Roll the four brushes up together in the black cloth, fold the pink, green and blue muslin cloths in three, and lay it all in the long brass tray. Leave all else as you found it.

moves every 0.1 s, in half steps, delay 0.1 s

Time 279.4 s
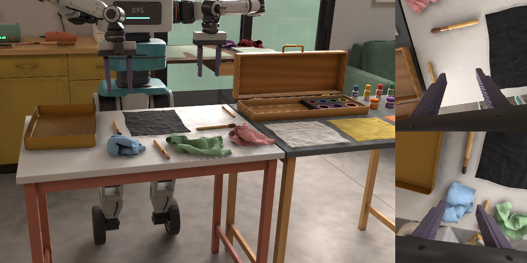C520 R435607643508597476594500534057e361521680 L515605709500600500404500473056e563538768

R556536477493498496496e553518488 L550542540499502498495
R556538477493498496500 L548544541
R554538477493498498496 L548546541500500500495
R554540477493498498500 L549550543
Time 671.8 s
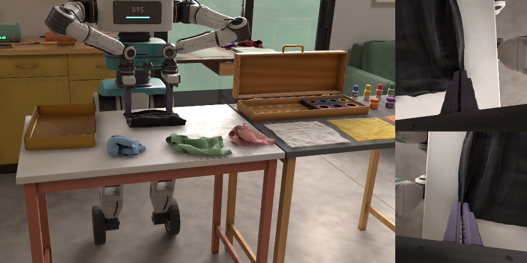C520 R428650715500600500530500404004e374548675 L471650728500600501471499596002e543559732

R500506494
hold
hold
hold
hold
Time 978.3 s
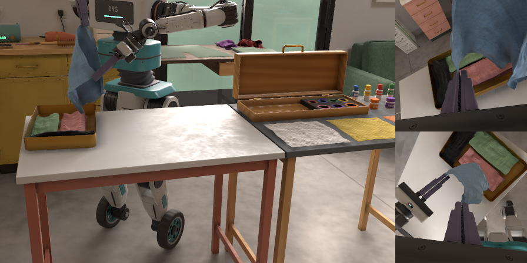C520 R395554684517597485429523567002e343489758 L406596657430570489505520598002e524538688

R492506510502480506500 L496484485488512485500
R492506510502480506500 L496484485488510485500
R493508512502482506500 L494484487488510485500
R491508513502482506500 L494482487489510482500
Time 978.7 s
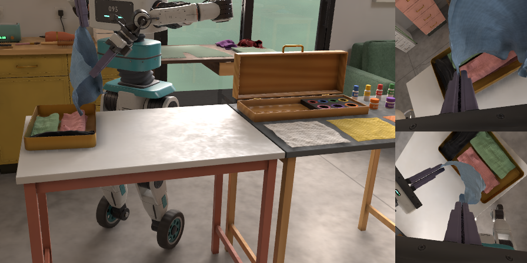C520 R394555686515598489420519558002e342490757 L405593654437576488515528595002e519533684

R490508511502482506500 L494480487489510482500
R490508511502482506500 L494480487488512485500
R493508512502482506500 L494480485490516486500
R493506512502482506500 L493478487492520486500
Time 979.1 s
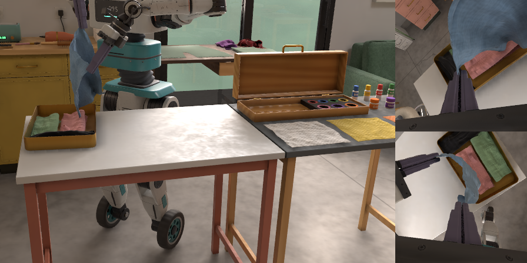C520 R391557689512599492413515546002e341491757 L404588651445583486527533590002e512528681

R491506513502480506500 L494476491493522487500
R491508513502480506500 L494476491494524487500e469476492
R493508512502482506500 L492476494494524487500
R492508510502482506500 L490474494493524487500
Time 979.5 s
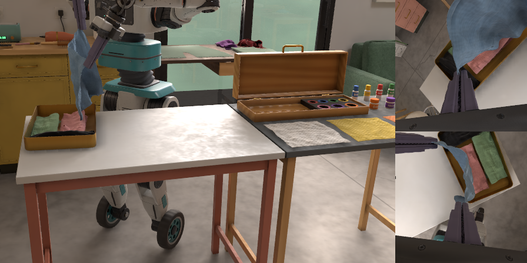C520 R390559692509599494406510533002e340492757 L402583649452587491546533582002e505523679

R492508510502482506500 L491474496493524487500
R490506511502482506500e499496504 L493476496494524487500
R491506513502482506500 L491476498494524487500
R493506512502482506500 L491476498494524487500
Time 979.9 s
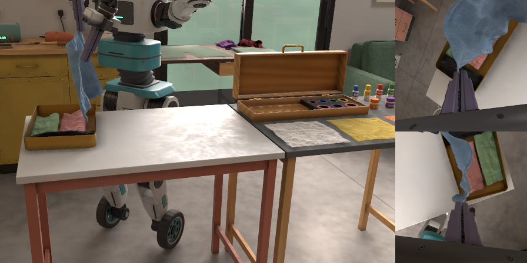C520 R388560694505600496402506520002e339491757 L401577648460591495563532571002e497520677

R492508510502482506500 L491474498494524487500
R492508510502480506500 L493476498494524487500
R492506510502480506500 L491478498493524487500
R494506508502482506500 L492478500493524487500
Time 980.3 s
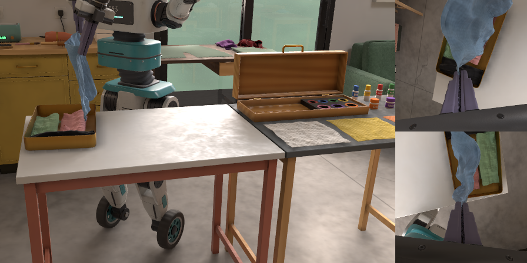C520 R386562697501600498400501505002e338492757 L399572648468595498578528556002e489516677

R494506508502482506500 L492478500494524487500
R494506510502482506500 L492478502494524487500
R494504508502482506500 L492480502493524487500e464480505
R496504507501482504500 L494482502493524487500e465480507
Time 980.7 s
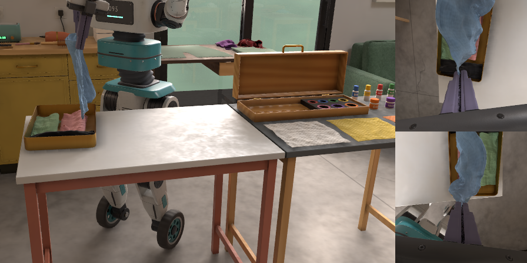C520 R385563699497600499400497492002e338492757 L397567648477597498589522539002e480513677

R498504507501482504500 L496484501494524487500
R495502505500482506500 L494486502494522487500
R497502503 L496492501496514493500
R501500502501496502500
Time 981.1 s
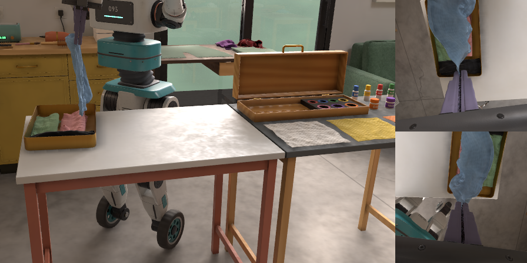C520 R384564700493600498402493479002e338493757 L396564649486599497596514522002e474511678

R502500499
hold
hold
hold
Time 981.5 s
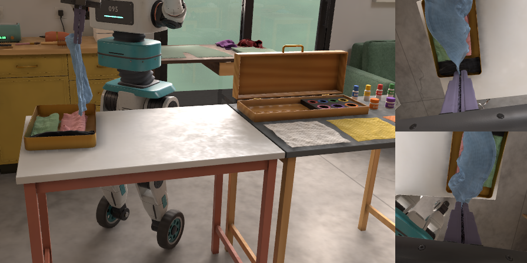C520 R384564700493600499403493478002e338493756 L396564648486599497597514522002e474511678

hold
hold
hold
hold
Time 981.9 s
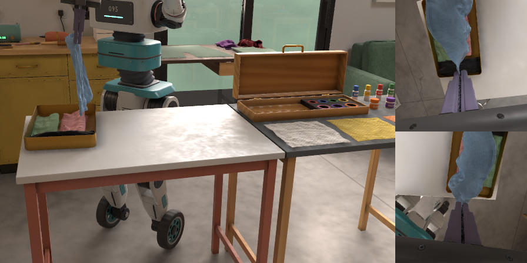C520 R384564700493600499403493478002e338493756 L396564648486599497597514522002e474511678

hold
R501506502499500498500 L502506499501500496500
R503514505501500496500 L506514498502500493500
R504520507 L508520498502502493500
R506522509501500498500 L508522498500502494500
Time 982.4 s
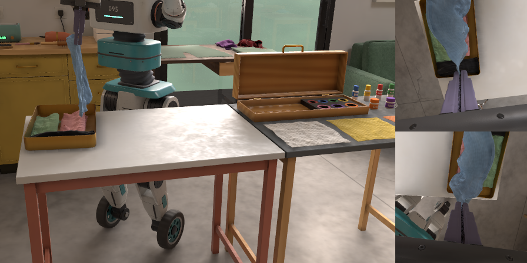C520 R385566701495600499403495478002e337494756 L397566648490599498597510521002e473512677

R509524510501500496500 L510524497500500494500
R506524509501500496500 L510524497502500491500
R504522507501500496500 L510524497502500491500
R505522509 L507522496502500493500
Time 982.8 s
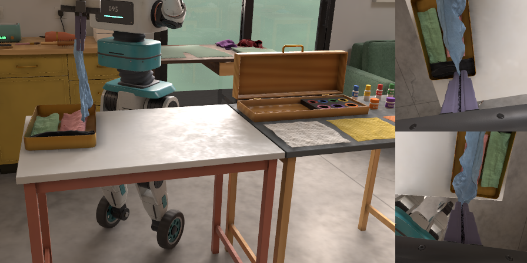C520 R386572703498600500402498478002e335495756 L399572648495600499598505521002e471513677

R506520509501500498500 L508518498500500494500
R506516507501500496500 L508516498500500494500e490498501
R503508503 L504510499501500496500
hold
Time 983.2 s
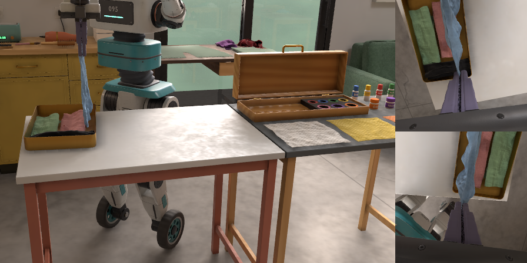C520 R387575704500600500402500479002e333496756 L400575647500600500598500522002e469514676

R500500500
hold
hold
hold
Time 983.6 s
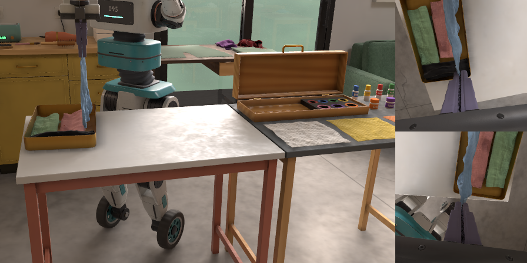C520 R387575704500600500402500479002e333496756 L400575647500600500598500522002e469514676

hold
hold
hold
hold
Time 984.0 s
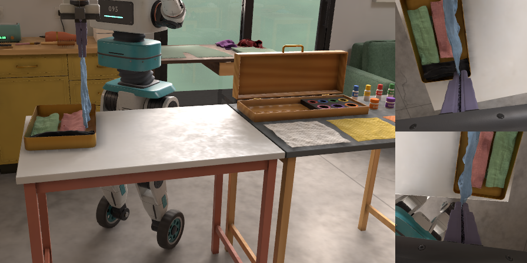C520 R387575704500600500402500479002e333496756 L400575647500600500598500522002e469514676

hold
hold
R506508500 L506508500
R513516503e513496494 L513516503
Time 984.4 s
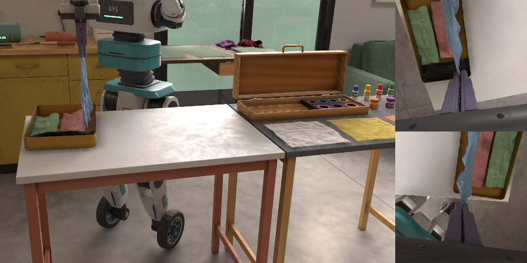C520 R388576704500600500402500479002e334496755 L401576647500600500598500522002e470514676

R515518502 L515518502
R513516501 L511516501
R506514500 L506514500
R502514501 L504514501
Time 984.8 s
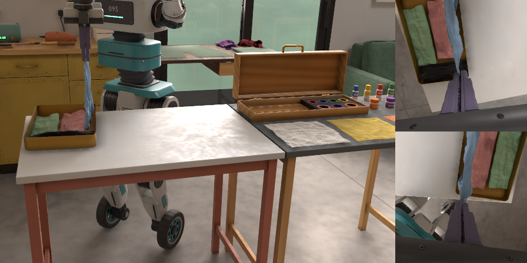C520 R390579705500600500402500479002e336496754 L403579647500600500598501522002e473515675

R500512500 L502512499
R500510500 L498510499
R498508499 L496508499
R494508500 L494508500
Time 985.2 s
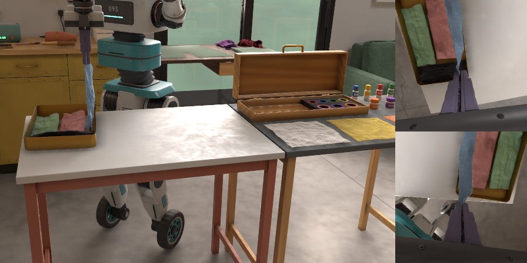C520 R390582704500600500402500479002e335497753 L403582647500600500598500522002e473516675

R491508498 L491508498
R491506498 L491506496
R487504497 L489504497
R484504496 L485504498
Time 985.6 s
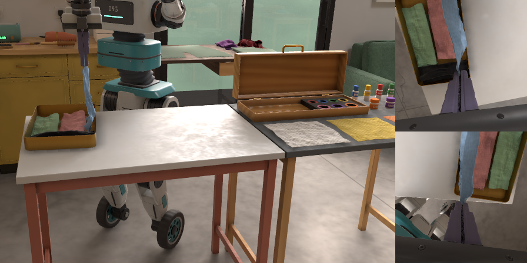C520 R388583704500600500402500479002e334498754 L401583647500600500598500522002e471517675

R484506496 L483504498
R482506496 L482506496
R482506496 L482508494
R480508495 L482508494
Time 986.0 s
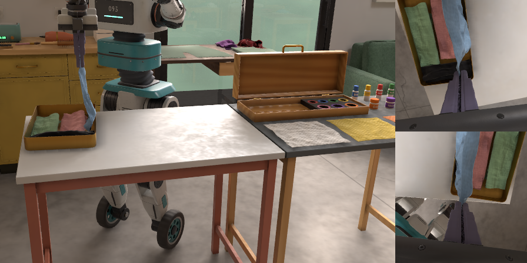C520 R384584703500600500402501479002e332499754 L397584646500600500598500522002e467518675

R478510495 L480508495
R478512495 L478510495
R478512495 L476512496
R476514494 L476514496
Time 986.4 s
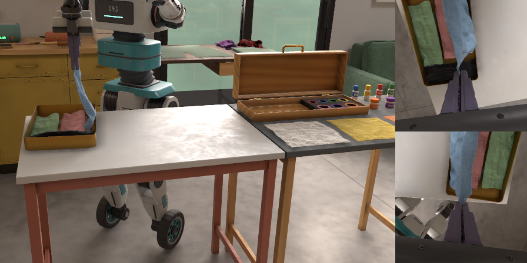C520 R379587702500600500402501479002e329501755 L392587645500600500598500522002e461520675

R476516494 L476516494e472504503
R476516494 L474518495
R474518495 L471518493
R471520493 L473520493
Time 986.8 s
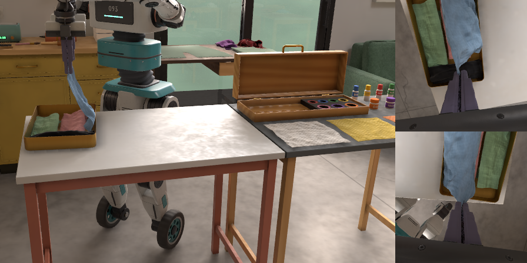C520 R373591701501600500402501479002e325503755 L386591644500600500598500522002e455522675

R474522495 L476522494
R476522496 L476522494
R480522495 L478522495
R482522494 L482522496
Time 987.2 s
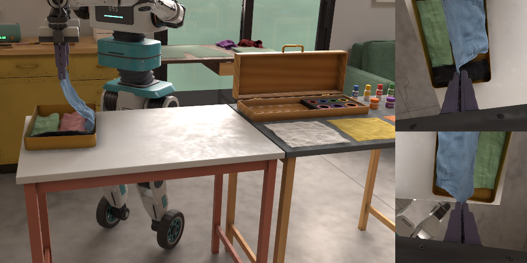C520 R368595700500600500402501479002e322506755 L381595643500600500598500522002e449526676

R484524496 L484522496
R485524498 L484524496
R487524497 L486526495
R489522497 L489524497
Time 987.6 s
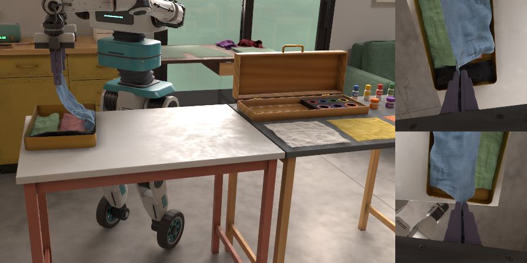C520 R365601699500600500402501479002e321509755 L378601642500600500598500522002e445530677

R493514498 L494514500
hold
R501500502
hold
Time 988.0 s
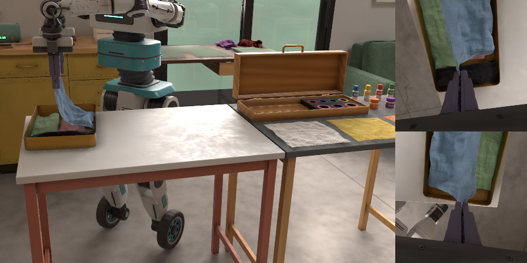C520 R364603699500600500402500479002e320510754 L377602642500600500598500522002e444531677

hold
hold
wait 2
R496492499 L498492499501500502500
R493484498 L493484498499500504500
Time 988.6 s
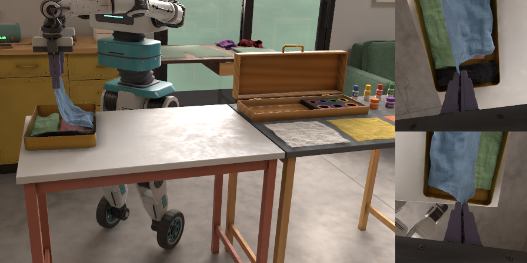C520 R364602699500600500402500479002e320509755 L377602642499600500598501522002e444531677

R491478496 L489478497499500504500
R489476497 L487476497499500504500
R487474497 L487474497499500504500
R487474497e501488510 L487474497499500504500e492484508
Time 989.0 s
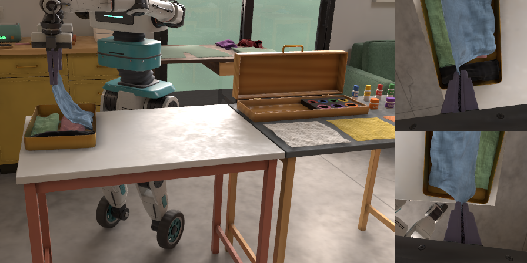C520 R362598698500600500402500479002e319508757 L374597641496600499598504522002e443529677

R487474497 L487474497499500504500
R487476497 L489474497499500504500
R489478497 L491478498499500504500
R491482498 L491482498
